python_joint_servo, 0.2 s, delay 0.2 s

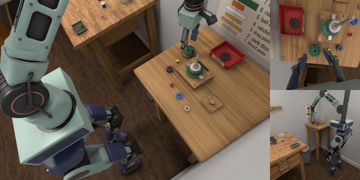R joints -12 49 -14 83 14 51 62, 607 28 889, 0 0 -100, -93 -37 1, 68. Torso joints 380. Base. Camera 246 -355 1479, 8 48 -87, 85 -49 -19
arm.servo_j([-0.212, 0.851, -0.249, 1.441, 0.237, 0.883, 1.084])
arm.gripper.move(0.068)
torso.move(0.380)
base.move(0.000, 0.000, 0.000)

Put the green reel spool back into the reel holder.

arm.servo_j([-0.202, 0.912, -0.236, 1.435, 0.249, 0.828, 1.076])
